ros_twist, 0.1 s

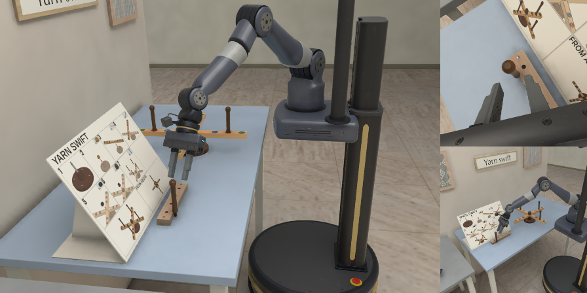R 392 621 123, 11 50 -86, 98 -21 0, 34. Base. Camera 19 1650 670, 21 -89 -39, -98 -22 -4

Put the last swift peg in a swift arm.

twist: {linear: {x: 0.009, y: 0.038, z: -0.068}, angular: {x: 0.00, y: 0.00, z: 0.00}}
gripper: {position: 0.034}
cmd_vel: {linear: {x: 0.000, y: 0.000}, angular: {z: 0.00}}
